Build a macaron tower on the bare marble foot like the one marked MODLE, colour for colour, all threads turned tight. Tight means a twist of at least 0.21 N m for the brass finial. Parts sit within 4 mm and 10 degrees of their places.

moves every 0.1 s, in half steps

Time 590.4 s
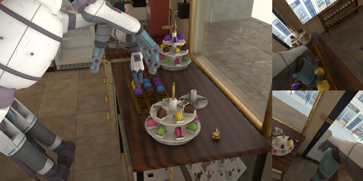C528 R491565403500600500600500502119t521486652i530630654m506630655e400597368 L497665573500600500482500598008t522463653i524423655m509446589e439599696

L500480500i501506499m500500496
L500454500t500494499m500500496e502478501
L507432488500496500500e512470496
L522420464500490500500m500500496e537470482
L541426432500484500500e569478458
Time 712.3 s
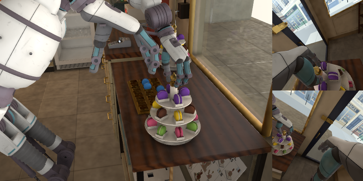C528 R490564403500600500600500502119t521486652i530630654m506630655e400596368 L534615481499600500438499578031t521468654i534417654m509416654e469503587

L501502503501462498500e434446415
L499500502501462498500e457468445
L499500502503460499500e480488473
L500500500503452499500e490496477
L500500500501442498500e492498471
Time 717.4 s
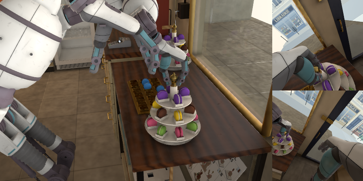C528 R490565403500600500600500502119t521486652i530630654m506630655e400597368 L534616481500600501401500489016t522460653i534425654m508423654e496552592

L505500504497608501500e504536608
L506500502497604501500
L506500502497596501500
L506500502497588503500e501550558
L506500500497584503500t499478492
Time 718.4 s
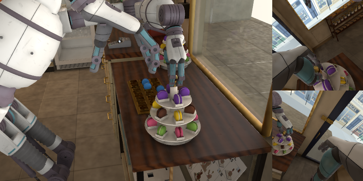C528 R491564404500600500600500502119t521486652i530630654m506630655e400596368 L534616482501600501490499599016t523460653i534425654m508423654e498575613

L506498496499586502500e513546432
L506498496499586502500
L504496495499572502500
L504496495501552503500e505504436
L502496494501528503500t496479493
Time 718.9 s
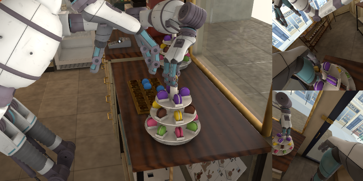C528 R491565404500600500600500502119t521486652i530630654m506630655e399596368 L535616482501600500552500586016t523459653i534424654m508423654e500583598

L502496494
hold
hold
L502496494500510500500
L502496494500520500500t496477492i498510497m500511496
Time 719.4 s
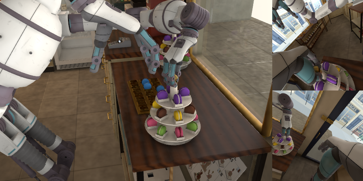C528 R491565404500600500600500502119t521486652i530630654m506630655e399596368 L535616482500600500557500582016t523459653i534424654m508423654e501583596

L503496493499534502500t496476491m500512495
L503496493501544503500
L501498492502548501500e496488432
L501498492502550501500e493468435
L500496494502550501500e493450435
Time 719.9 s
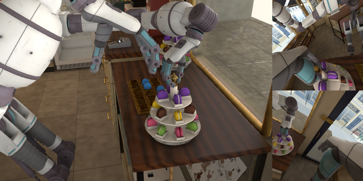C528 R491564404500600500600500502119t521486652i530630654m506630655e399596368 L535616482500600500583500556015t522459653i534424654m509422654e500581583

L500496494502550501500e487444437
L500498494502550501500e484440436
L500498494500550500500
L500496494500550500500e485476432
L500496496502546501500
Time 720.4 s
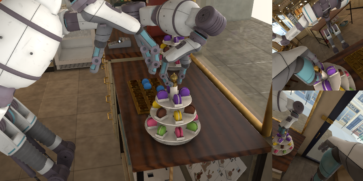C528 R491565404500600500600500502119t521486652i530630654m506630655e400596368 L535616482500600499599501516015t522458653i534423654m508422655e498571568

L498496495503532499500
hold
Lt496478492i498513496
hold
hold
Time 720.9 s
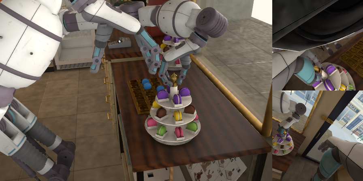C528 R491565404500600500600500502119t521486652i530630654m506630655e399596368 L535616481500600500600500503015t522459653i535423655m508423654e496570563

L499498497500510500500
L499498497500520500500e491484477
L499498497500528500500e487462467
L499498497502532501500e478446462
Re498500499 L499498497502534501500e476442457
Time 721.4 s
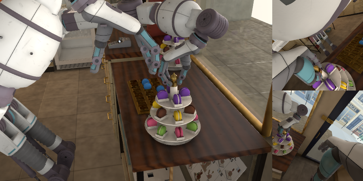C528 R491565404500600500600500502119t521486652i530630654m506630655e399596368 L535616481499600500599501486015t523459653i535423655m508423654e494565558

L499498497501532498500t494478492i497512496e476444463
L498498499501520498500
hold
L500498500
L500498500500502500500
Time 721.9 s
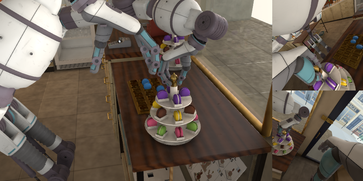C528 R491565404500600500600500502119t521486652i530630654m506630655e399596368 L535616481500600500596500473015t523459653i534422655m508424654e491558553

hold
hold
Lt495479493m500510496
Lt496490497i499506498m500505498
Lt500501500i500500501m501500500
Li500499500m500499500
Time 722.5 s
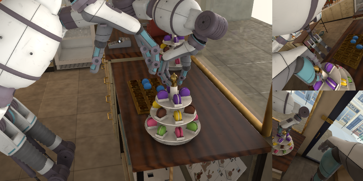C528 R491565403500600500600500502119t521486652i530630654m506630655e399596368 L535616481500600500596500473018t524461653i534421655m508423655e491558553

hold
Lt499500499i500500499m500499499
Lt499501500i500499500m500498500
Lt499506500i500495500m500494500
Lt498510500i499491500m501490500
Lt498511500i499491500m501489500
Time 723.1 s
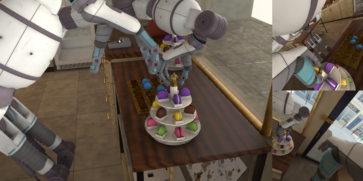C528 R491565404500600500600500502119t521486652i530630654m506630655e399596368 L535616481500600500596500472035t522469653i534413655m508414654e491558553

Lt499507500i499495500m501494500
Lm501499500
hold
L500486500e491478495
L500464500e480452484
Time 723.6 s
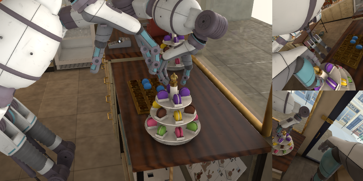C528 R491565404500600500600500502119t521486652i530630654m506630655e399596368 L535614481500600500596500472043t522473653i533410655m509411654e491557553

L497434501e470428478
L492416505e458406471
L477410521e466400506
L457418539e489416564
L445428554e510442602
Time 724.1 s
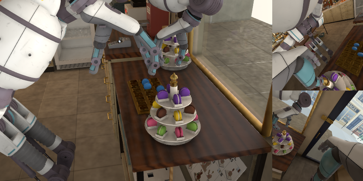C528 R490565403500600500600500502119t521486652i530630654m506630655e399596368 L529594486501600500596500472043t522474653i533410655m509411654e483536554

L449432556e514462604
L457446546e517488584
L467458530e515500561
L479476516e514510537
hold
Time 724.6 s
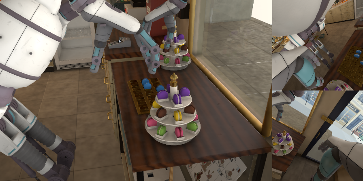C528 R491565403500600500600500502119t521486652i530630654m506630655e399596368 L520583494501600500596499472043t522474653i533410655m509411654e486530574

L499500502
hold
hold
hold
hold
L498498499
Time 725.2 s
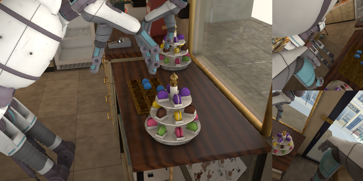C528 R491565404500600500600500502119t521486652i530630654m506630655e399596368 L520583495500600500596500472043t522474653i533410655m509411654e487531574

L500498500
hold
hold
hold
hold
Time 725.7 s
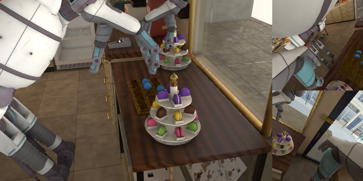C528 R491565404500600500600500502119t521486652i530630654m506630655e399596368 L520583495500600500596500472043t522474653i533410655m509411654e487531574

hold
hold
hold
hold
hold
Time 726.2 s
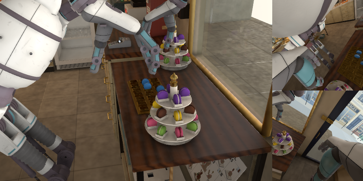C528 R491565403500600500600500502119t521486652i530630654m506630655e399596368 L520583494500600500596500472043t522474653i533410655m509411654e487531574

done
